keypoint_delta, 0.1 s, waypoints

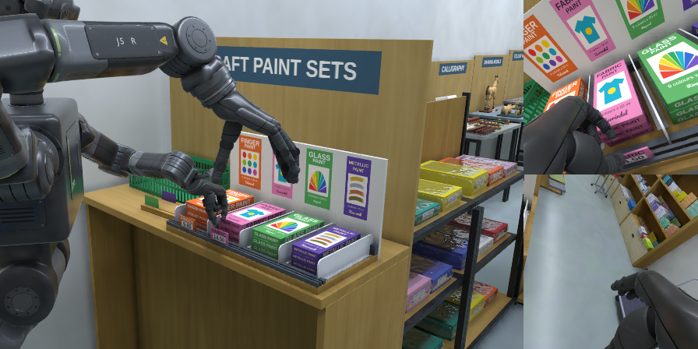R -10 208 767, 0 100 0, 97 0 22, 96, tips 15 -12 123, 21 106 124, 4 106 125, -13 107 122, -28 104 102. L -116 512 1382, 19 98 2, -53 12 -84, 11, tips 15 -28 124, 15 -65 126, 6 -43 74, -10 -40 66, -21 -39 60. Base. Camera 613, 0 26 97, 100 -2 0

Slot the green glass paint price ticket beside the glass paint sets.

R501500500499500499499501499t500500500 L507480508486501492502501492t500504500i500497500m500500499r500501499l500500498 B500500500
